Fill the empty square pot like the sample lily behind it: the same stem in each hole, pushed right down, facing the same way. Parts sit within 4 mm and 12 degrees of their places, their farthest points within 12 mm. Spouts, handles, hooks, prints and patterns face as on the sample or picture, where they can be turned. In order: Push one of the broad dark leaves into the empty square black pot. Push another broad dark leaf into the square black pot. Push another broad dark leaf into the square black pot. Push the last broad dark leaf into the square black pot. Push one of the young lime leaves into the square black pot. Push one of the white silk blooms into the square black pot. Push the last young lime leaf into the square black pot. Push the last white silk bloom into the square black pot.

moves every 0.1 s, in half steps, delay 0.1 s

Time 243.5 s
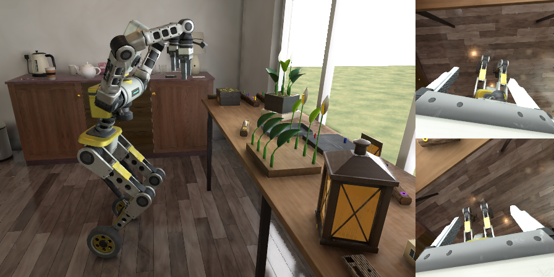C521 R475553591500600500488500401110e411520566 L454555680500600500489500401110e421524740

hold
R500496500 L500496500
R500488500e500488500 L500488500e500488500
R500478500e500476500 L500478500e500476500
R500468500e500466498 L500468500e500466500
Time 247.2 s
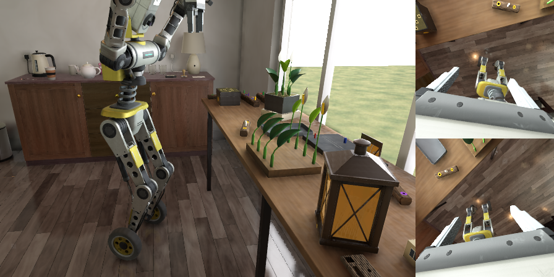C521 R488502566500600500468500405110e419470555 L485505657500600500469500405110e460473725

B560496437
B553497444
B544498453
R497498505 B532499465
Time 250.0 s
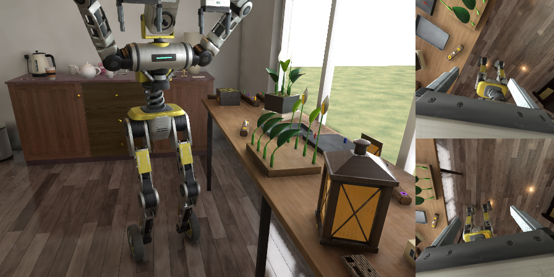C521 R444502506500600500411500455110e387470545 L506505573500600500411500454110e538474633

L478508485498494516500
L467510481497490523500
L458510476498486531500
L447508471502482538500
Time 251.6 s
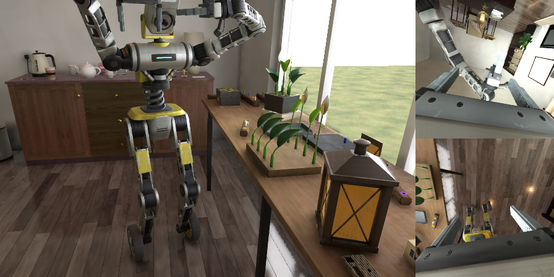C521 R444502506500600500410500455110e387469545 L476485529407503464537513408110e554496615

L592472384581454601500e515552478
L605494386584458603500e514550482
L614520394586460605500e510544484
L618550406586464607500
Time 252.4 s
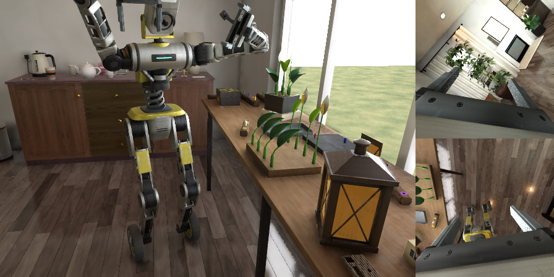C521 R444502506500600500410500455110e387470545 L519500488471494404452587509110e559516608

L542650482582466589500e495524479
L517646491582464577500e485498470
L496634501580462563500e476478461
L489616510576456550500e465458453
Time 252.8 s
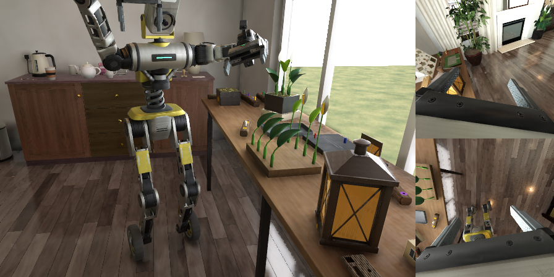C521 R444502506500600500410500455110e387469545 L527531485486540410408528526110e558521603

L491590520570454536500e457442452
L498564529562452525500e456444460
L505544536553452517500e457448468
L509528537544452510500e456448472
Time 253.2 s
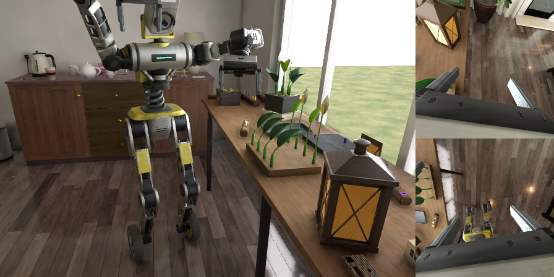C521 R444502506500600500410500455110e387470545 L525549489498577436400496498110e549511594

L511514537537456507500e458454478
L511504535531460504500e463464483
L511500531524466501500e470472486
L508496525518472499500e474476490
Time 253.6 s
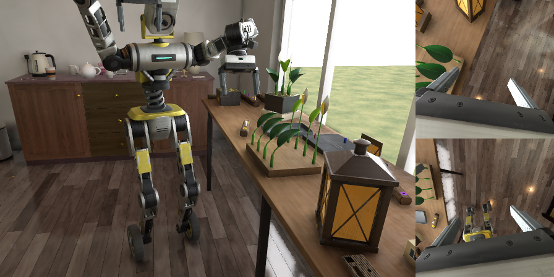C521 R444502506500600500410500455110e387470545 L528552497511591460406496465110e541501589

L507494519512478500500e481480493
L504496514508486499500e487488496
L503498508504492499500e493494497
hold
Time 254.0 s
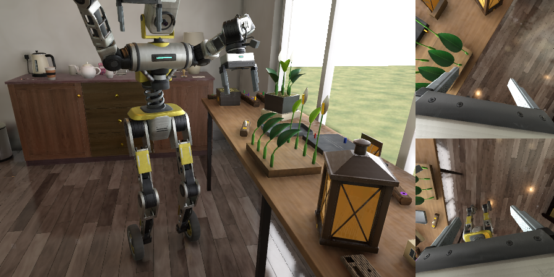C521 R444502506500600500410500455110e387469545 L529551501517594470412500452110e537497588

hold
hold
L504514499498496498460
L508532499493490497460
L516560500489480492460
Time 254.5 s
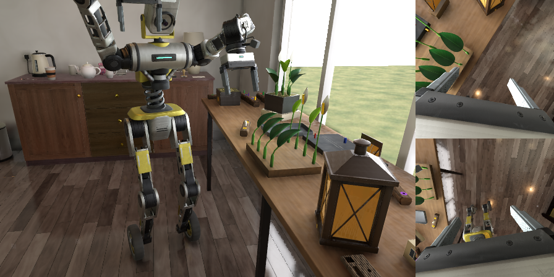C521 R444502506500600500410500455110e387469545 L529552501518594470413500450096e536497588

L521584503484472488460
L527604504482466486464
L533610501482462484500e509556477
L538612498483462482500e508576469
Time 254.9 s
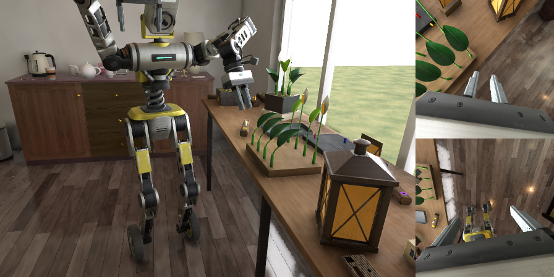C521 R444502506500600500410500455110e387469545 L534569501531588465425500434026e538501587

L544612498483462480500e501584467
L548608497485464480500e493592465
L546602495487466480500e485598468
L543582492489474483500e482586474
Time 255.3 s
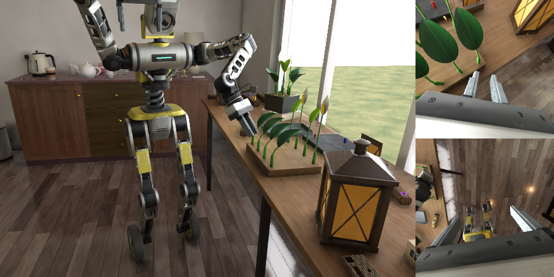C521 R444502506500600500410500455110e387470545 L543593501552578467446501416026e538519580

Re500500502 L537558493492482489500e484566484
L527532494497488492500e486540490
L516516496
L508504497500498498500
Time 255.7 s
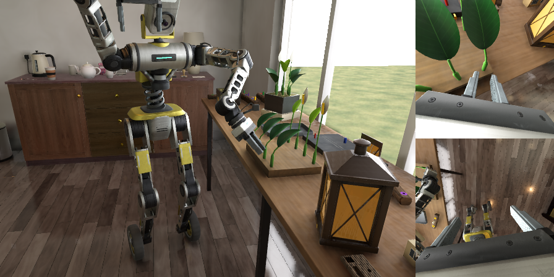C521 R444502506500600500410500455110e387470545 L551607500564572472459500409026e535533576

hold
L500500500
hold
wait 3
L513510494498498498500
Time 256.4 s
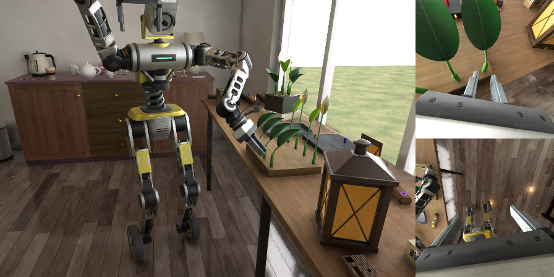C521 R444502506500600500410500455110e387470545 L552607499565571472460501408026e534534575

L527520488498496498500
L536528485499494496500
L538528484497494496500
L529522488497496496500
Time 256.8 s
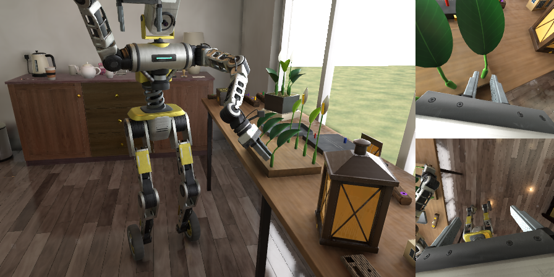C521 R444502506500600500410500455110e387470545 L558612497567569474463500407026e532539574

L519512491
L508506497
L502502500
hold
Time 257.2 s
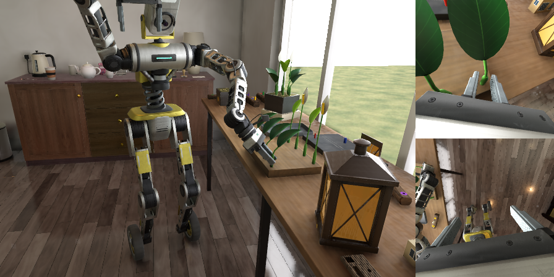C521 R444502506500600500410500455110e387470545 L561614495568568474464500407026e529543573

L500500500500498500474
hold
L500500500500500500500
hold
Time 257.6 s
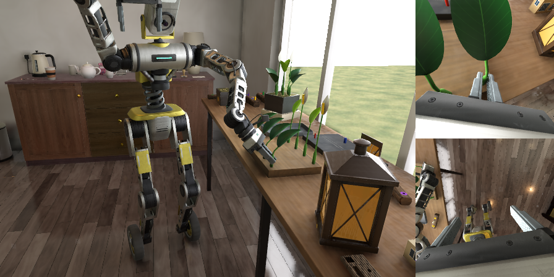C521 R444502506500600500410500455110e387470545 L561614495569568474465500406011e529543573

hold
hold
L500488498
L500472498
L498458500
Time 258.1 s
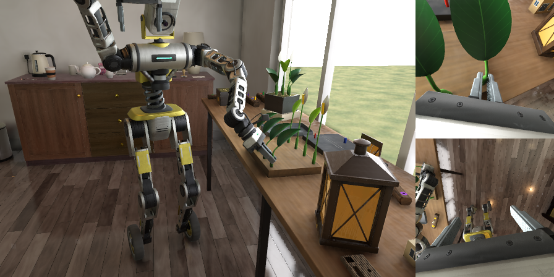C521 R444502506500600500410500455110e387470545 L561613495568568475465500406011e530543573

L496450503
L490438518500504500500e533442517
L485428535500506500500e545426532
Re500502498 L483428551500508500500e553426543
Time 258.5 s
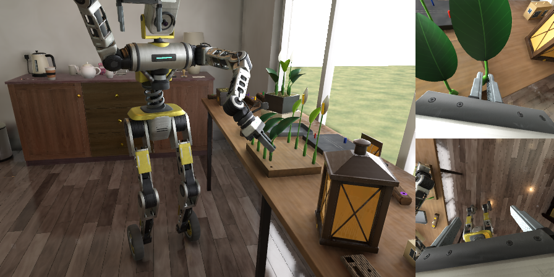C521 R444502506500600500410500455110e387469545 L559601497568568473463500407011e534534575

L483436561500510500500e552434553
L485438575502510500500e554438565
L488432587502512500500e554438577
L494432596500512500500e554442591
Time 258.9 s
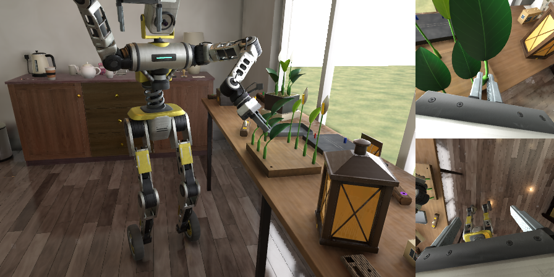C521 R444502506500600500410500455110e387470545 L556586512566568467456500410011e546519587

L499432601500512500500e551450604
L501434603502512500500e544460609
L502440599502512500500e541482613
L504452580502510500500e534506598
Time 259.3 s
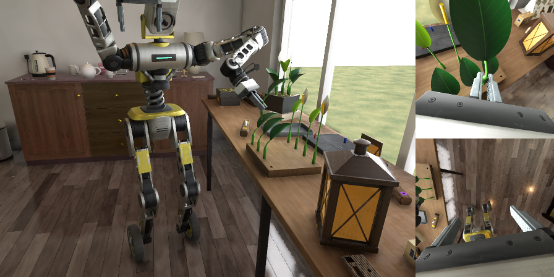C521 R444502506500600500410500455110e387470545 L555572533562568461447500415011e557509608

L504464558500508498500
L503478536
L501490520502502500500
L501496508
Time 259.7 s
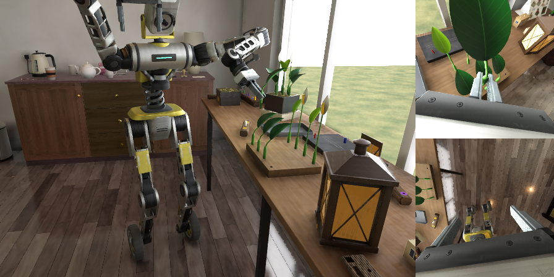C521 R444502506500600500410500455110e387470545 L556565544560567457443500418011e562510624

L500498502
hold
L500500500
B500500501
B500500507
B500500518
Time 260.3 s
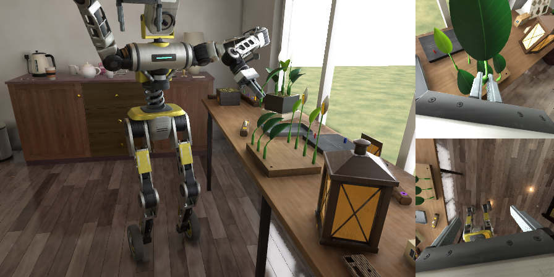C521 R444502506500600500411500455110e387470545 L556565545560568458443500418011e562510626

B500500531
R502500502 L502500502 B500500544
B500500554
R502500502 L500500502 B500500563
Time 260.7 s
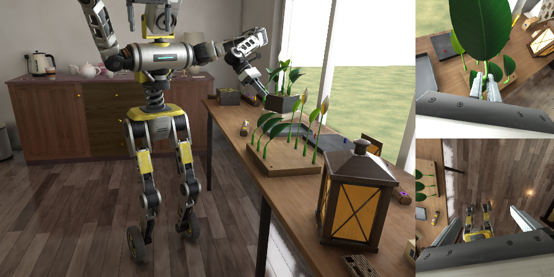C521 R454502507500600500415500448110e394470541 L562565555564568463450500414011e561510636

L500500502 B500500570
R502500500 B500500574
B500500576
B500500576
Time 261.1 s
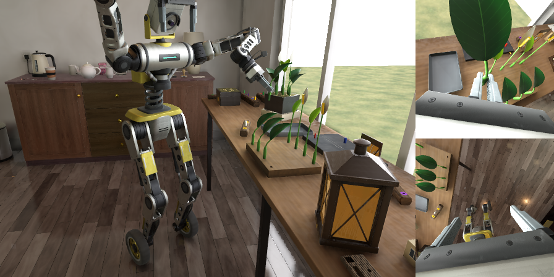C521 R477502513500600500427500432110e412470534 L573565582570568477468500405011e556510662

B500500573
B500500568
B500500561
B500500551
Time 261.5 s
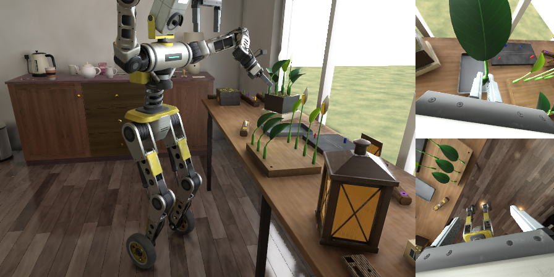C521 R500502525500600500444500417110e432470531 L579565613573568492490500401011e544510687

B500500540
L500500498 B500500528
R498500498 B500500515
L499500496
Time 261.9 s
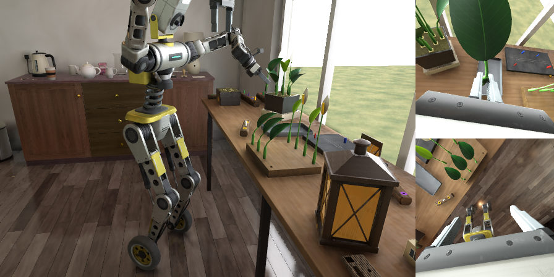C521 R512502534500600500455500411110e443470531 L579565631573568502502500400011e535510700

hold
hold
R500500500
hold
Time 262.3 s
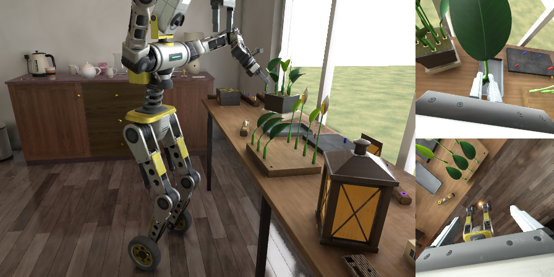C521 R512502534500600500455500411110e444470531 L578565632573568503503500400011e535510700

hold
L501490510500504502500
L502478526499508504500
L499458551497514508500
L497444573498520512500
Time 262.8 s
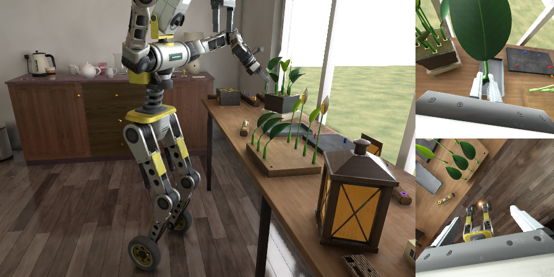C521 R512502534500600500455500411110e444470531 L579562634572569500500500400011e533510705

L489440593500524512500
L479446604500526512500
L470458613499524508500
L469470618501520504500
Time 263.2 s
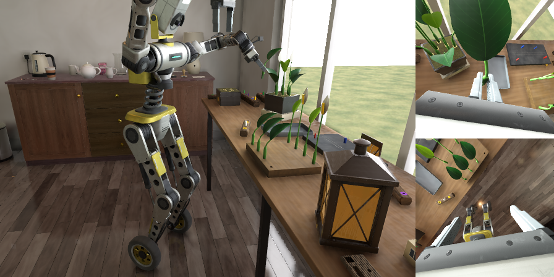C521 R512502534500600500455500411110e444470531 L576550653565575488484498401011e516522726

L469486624502518500500
L472498625502516498500e414614521
L476508629499512496500e422608503
L480516628499510496500e428592494
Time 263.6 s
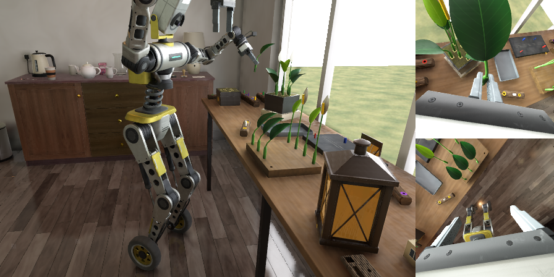C521 R512502534500600500455500411110e444470531 L570546679562575478469497405011e496546736

L484526628501508496500e436572489
L486532627501506496500e445560486
L488536627499504496500e454544487
L488538627499504496500e462530489
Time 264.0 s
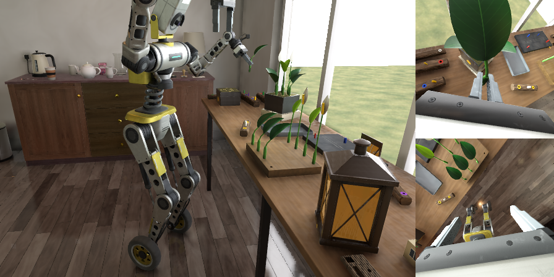C521 R512502534500600500455500411110e444470531 L566551706563572472463497407011e482563734

L488542627501504496500e473520492
L488546625e481512495
L488548623502500498500e488504498
L483550622e492498501
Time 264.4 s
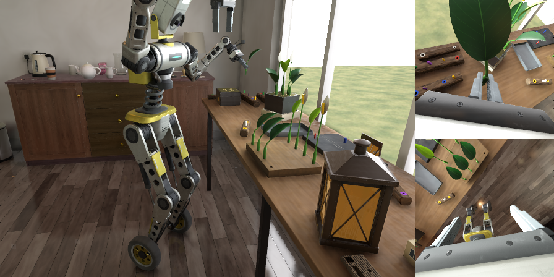C521 R512502534500600500455500411110e444470531 L563560733565570470460498409011e476568732

L479556620502498498500e494496503
L477560617502496498500e499492504
L471566609502492498500
L470570597502492498500
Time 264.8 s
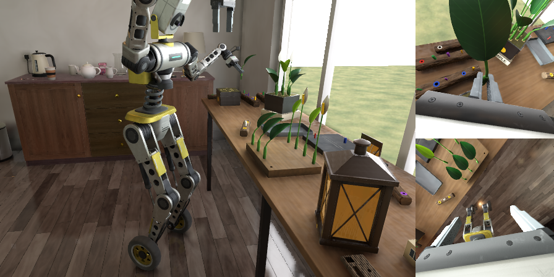C521 R512502534500600500455500411110e444470531 L559572758567568470460498408011e475568732

L474568570504492497500
L484556543
L493540519502496500500
L499522506
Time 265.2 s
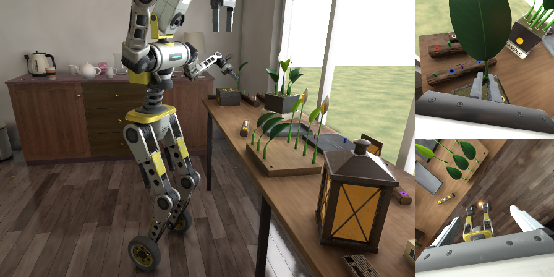C521 R512502534500600500455500411110e444470531 L554586773570567473464500407011e474568732

L500510502
hold
hold
hold
hold
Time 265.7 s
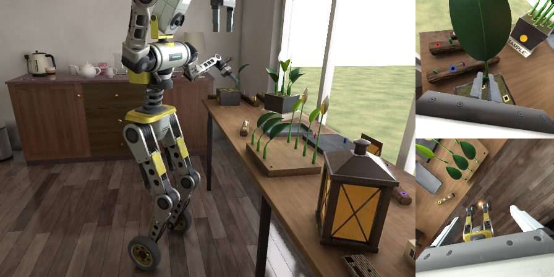C521 R512502534500600500455500411110e444470531 L554589774570567474465500406011e474569731

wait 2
L500502498
L497508496500502502500
L497512496
L498512498500500502500
L500510500
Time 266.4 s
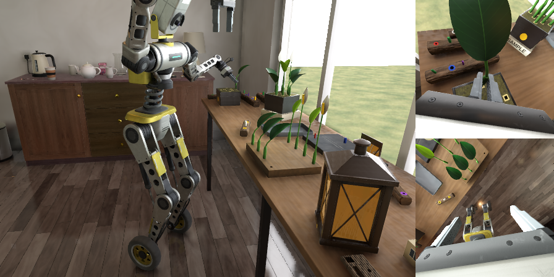C521 R512502534500600500455500411110e444470531 L553590773569567474464500407011e474569731

L500510500
L500512500
L500512500
L500512500
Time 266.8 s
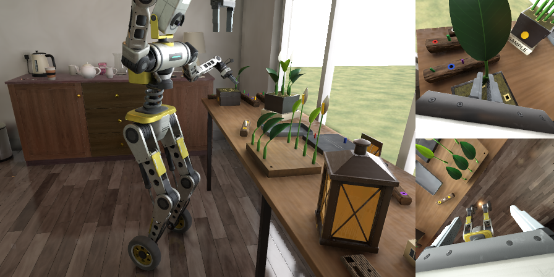C521 R512502534500600500455500411110e444470531 L553592773569568474465500406011e473569731

L500514500
L500516500
L500516500
L500516500
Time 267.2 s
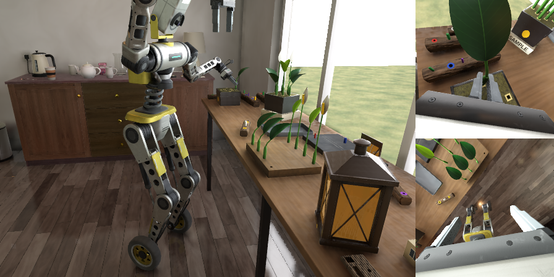C521 R512502534500600500455500411110e444470531 L553594773569567474465500406011e473570730

L500516500
L500516500
L500516500
L500518500501500504500
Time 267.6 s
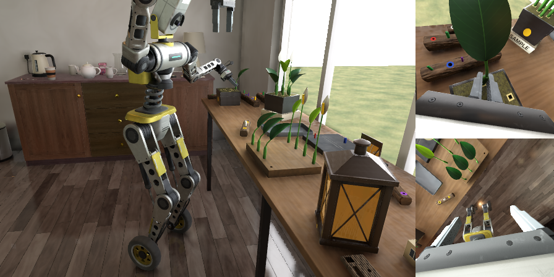C521 R512502534500600500455500411110e444470531 L553596773569567474465500406011e473571730

L500518500
L500518500501500504500
hold
hold
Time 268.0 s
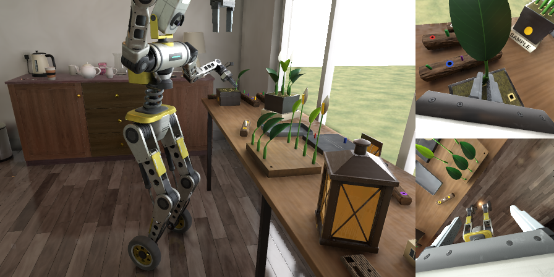C521 R512502533500600500455500411110e444470531 L553597773569568475465501406011e474571730

L500510500498500502500
L500502500498500500515
L500500500
hold
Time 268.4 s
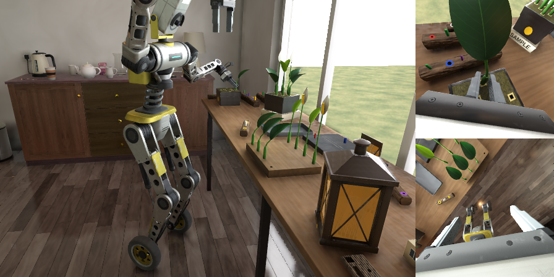C521 R512502534500600500455500411110e444470531 L553598774569568474465500406026e474571730

hold
hold
hold
L492488503
L485476506
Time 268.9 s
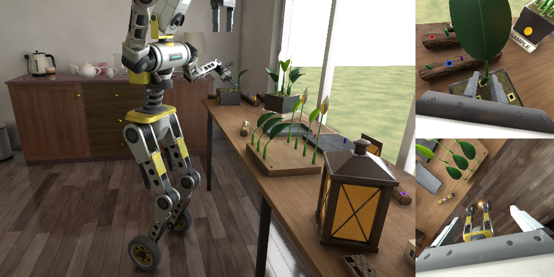C521 R512502534500600500455500411110e444470531 L553597773569568474465500406026e474571730

L479464509500502500500
L477454509500504502500
L476436503501504504500
L480422491501504506500e496476513
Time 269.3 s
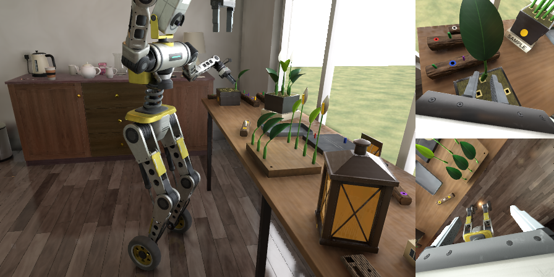C521 R512502534500600500455500411110e444470531 L549590775568568473463500407026e472568732

L501420465501504506500
L523428438501504508500
L542446413501502510500
L551464396501500510500
